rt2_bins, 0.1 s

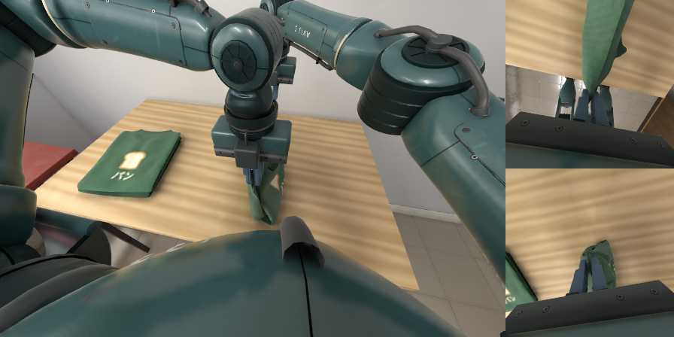R 593 64 263, 10 1 -99, 1 -100 0, 9. L 299 55 265, 0 -3 -100, 1 -100 3, 6. Base. Head 12 50. Camera 105 16 529, 63 13 -77, 21 -98 0

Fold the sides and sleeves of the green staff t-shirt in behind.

0 128 128 128 128 128 128 241 128 128 128 128 128 128 241 128 140 128 128 128
